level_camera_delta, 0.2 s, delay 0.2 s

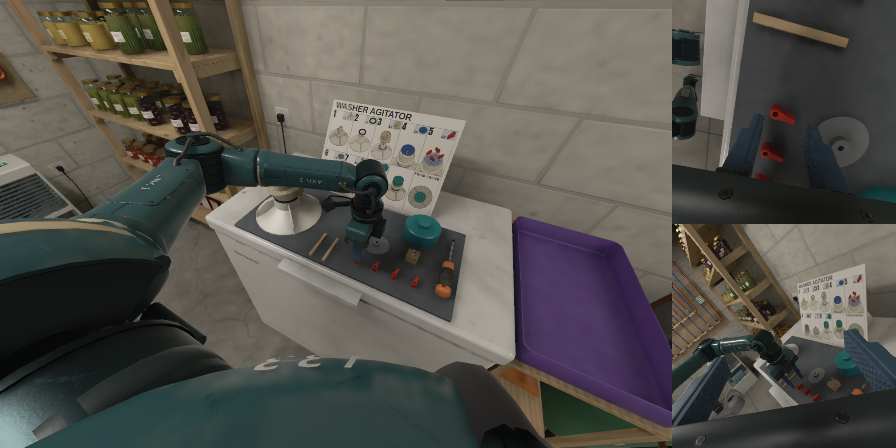R 373 132 140, -52 7 85, 81 35 47, 110. L 63 451 371, 0 100 0, 45 0 89, 39. Camera 1355, 0 70 72, 100 0 0

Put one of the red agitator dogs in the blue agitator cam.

R500500500 L499506499500500500500
